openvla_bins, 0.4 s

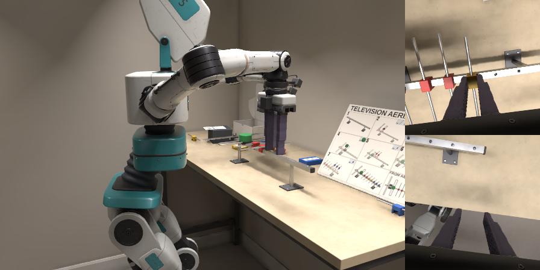R 218 41 1099, 1 98 21, 41 19 -89, 46. L 257 33 1367, 1 98 21, 41 18 -89, 19. Base. Camera 452, -1 -98 -21

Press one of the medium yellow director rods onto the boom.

128 128 128 128 128 128 91 128 136 130 128 128 128 0 128 128 128
